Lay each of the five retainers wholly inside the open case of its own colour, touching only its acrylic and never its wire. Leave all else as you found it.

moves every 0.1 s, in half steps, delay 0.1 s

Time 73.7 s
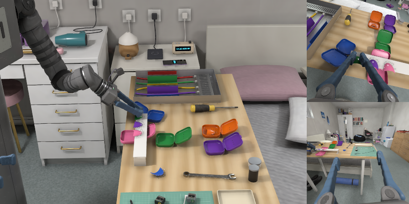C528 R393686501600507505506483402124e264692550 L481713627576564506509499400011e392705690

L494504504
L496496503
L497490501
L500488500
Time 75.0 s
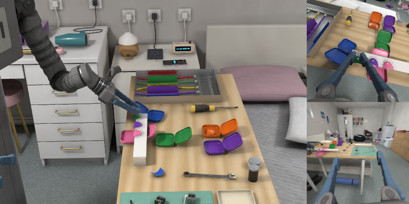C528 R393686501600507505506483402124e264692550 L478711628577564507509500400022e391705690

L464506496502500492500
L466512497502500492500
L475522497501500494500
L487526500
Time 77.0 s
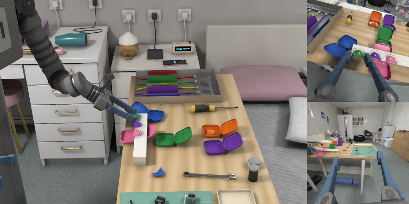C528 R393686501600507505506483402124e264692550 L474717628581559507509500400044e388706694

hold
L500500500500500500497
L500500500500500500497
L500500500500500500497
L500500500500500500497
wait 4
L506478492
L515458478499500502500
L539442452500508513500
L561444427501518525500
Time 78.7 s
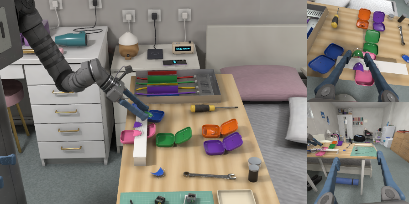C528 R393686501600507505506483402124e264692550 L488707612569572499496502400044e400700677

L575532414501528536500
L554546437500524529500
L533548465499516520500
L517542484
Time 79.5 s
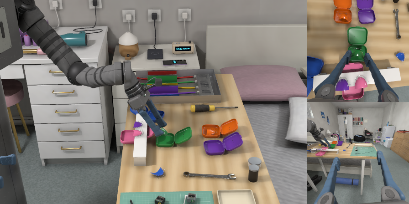C528 R393686501600507505506483402124e264692550 L501716598551585489479500402044e417687665

hold
hold
hold
L504514502500502500500
L508526502
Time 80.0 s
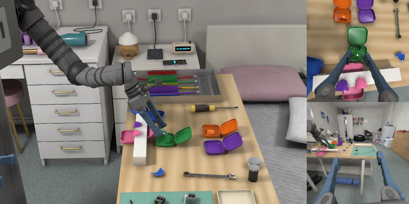C528 R393686501600507505506483402124e264692550 L501716598551586489478500402044e417687666

L509532500
L507528499
L505520498
L504514500
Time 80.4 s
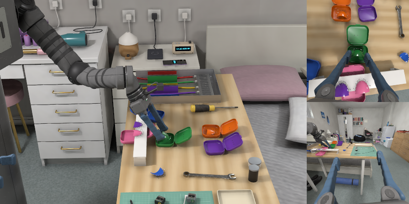C528 R393686501600507505506483402124e264692550 L502721598550586489478500403044e417687667

hold
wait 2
L500500500500500500510
L500500500500500500504
hold
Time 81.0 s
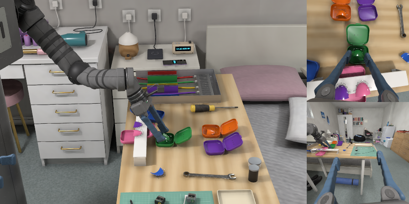C528 R393686501600507505506483402124e264692550 L502722598550586488478500403044e417687667

hold
hold
hold
hold
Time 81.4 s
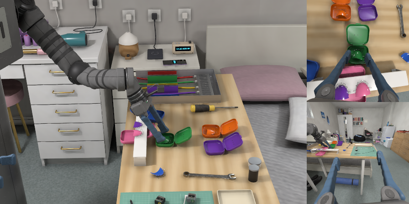C528 R393686501600507505506483402124e264692550 L502722598550586488478500403048e417687667

L496478503
L491456505499500497500
L481436511497496488500
L471434519496492476500
L462442528497490465500
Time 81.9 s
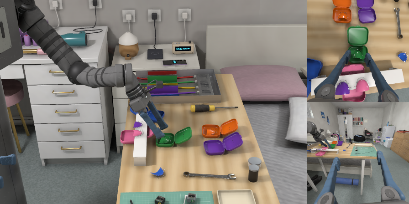C528 R393686501600507505506483402124e264692550 L501715599553584488478500402048e415689668

L456452532496488458500
L450464536495488455500
L445474536493486454500
L442484539493486454500
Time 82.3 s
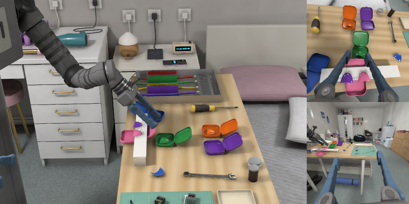C528 R393686501600507505506483402124e264692550 L494708604571570490485501401048e407696678

L440492538493486454500
L445498531495490460500
L454502527496492467500
L466506519496494476500
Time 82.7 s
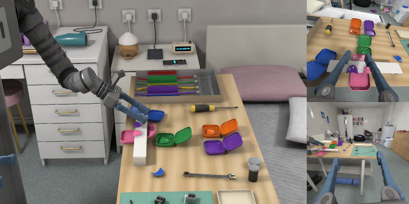C528 R393686501600507505506483402124e264692550 L486707609584554493491501400048e401701686

L475508515499496484500
L486508511
L493504505500498496500
hold
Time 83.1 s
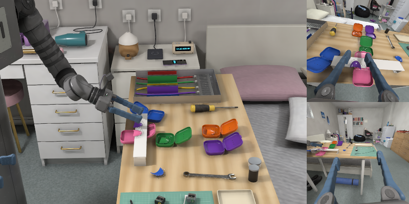C528 R393686501600507505506483402124e264692550 L481708612590544494494500400048e396703691

hold
hold
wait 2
L500506500500500500462
L500510500
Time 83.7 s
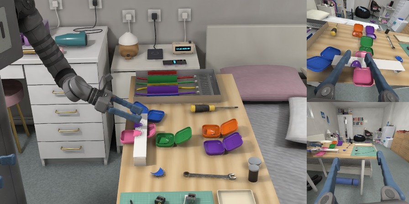C528 R393686501600507505506483402124e264692550 L481708612590543495494500400048e396703691

L500514500
L500516500
L500516500
L500516500
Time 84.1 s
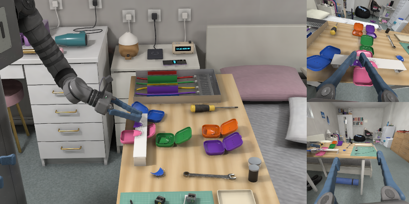C528 R393686501600507505506483402124e264692550 L481710612590543495494500400009e396703692

L500518500
L498520499
L496518500
L494510499
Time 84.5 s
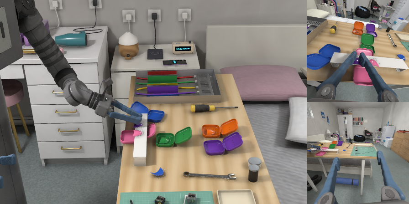C528 R393686501600507505506483402124e264692550 L481713612590543495494500400009e396703692

L491506500
L489506499
L491506500
L494504499501500503500
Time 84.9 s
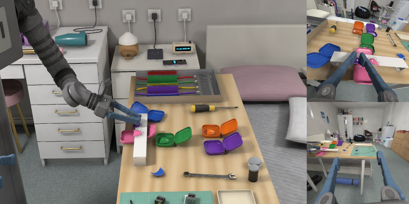C528 R393686501600507505506483402124e264692550 L480713612590543495494500400009e395703692

L497498501
L497490501
L500488500
L500490500
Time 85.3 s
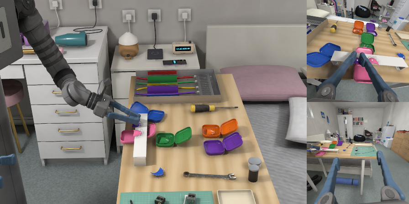C528 R393686501600507505506483402124e264692550 L479712612590544495494500400009e395703692

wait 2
L500498500
hold
L498498499499500497540
L491498500500500491540
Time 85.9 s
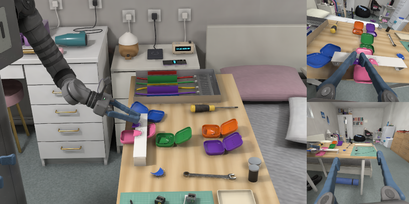C528 R393686501600507505506483402124e264692550 L479711612590544495494500400009e395703692

L482496500500500482540
L472498502498500472540
L466500501497500465500
L463506502497500461500
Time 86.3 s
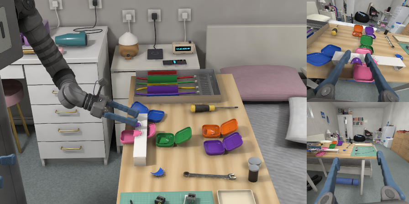C528 R393686501600507505506483402124e264692550 L476711612594533495495500400049e393704695

L466512501497500461500
L473520500499500466500
L485524499500500473500
L498522499500500482500
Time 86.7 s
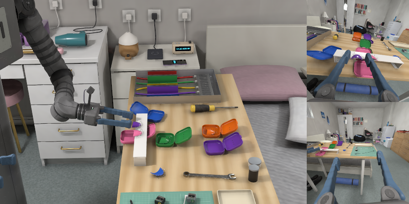C528 R393686501600507505506483402124e264692550 L472713612599516495495500400051e390705697

L512520499
L516512499
L516508499
L512504499
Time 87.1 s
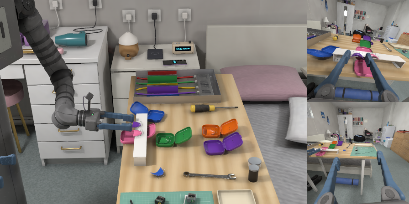C528 R393686501600507505506483402124e264692550 L473716612599510495495500400051e391705697

hold
hold
hold
hold
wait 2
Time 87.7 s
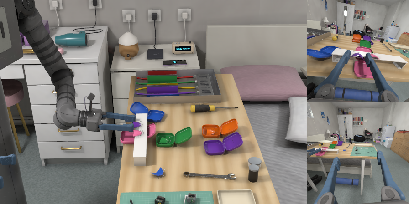C528 R393686501600507505506483402124e264692550 L474716612599510495495500400051e391705697

L500500500500500500490
hold
hold
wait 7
L506478496
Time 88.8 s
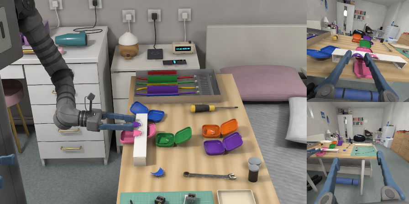C528 R393686501600507505506483402124e264692550 L474716612599510495495500400044e391705697

L520456492501502503500
L552438479501506507500
L584436467502512514500
L612446456505518518500
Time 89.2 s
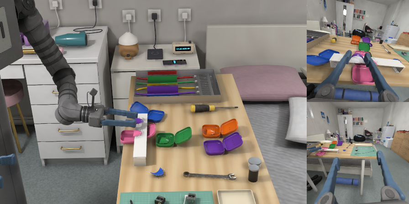C528 R393686501600507505506483402124e264692550 L480709610599513493493501400044e396703695

L626460450506522520500
L634474447505522522500
L637484446504522524500
L637492446504522524500
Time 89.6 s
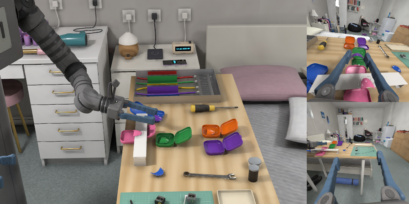C528 R393686501600507505506483402124e264692550 L500704602596524483482502402044e411694691

L637500446504524524500
L637508446504524524500
L636518448504522524500
L635530449506522525500
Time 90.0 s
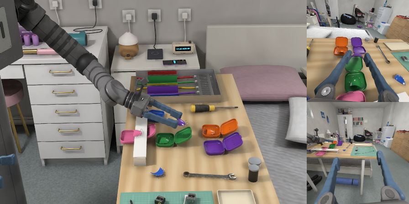C528 R393686501600507505506483402124e264692550 L519704594590535474472502404044e422685687

L628540450505522522500
L610544460504520520500
L588544469503516517500
L561538480
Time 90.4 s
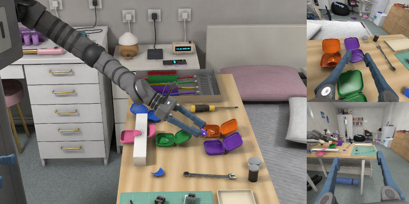C528 R393687501600507505506483402124e264692550 L538710586582545466461501408044e433671676

L539530488
hold
hold
hold
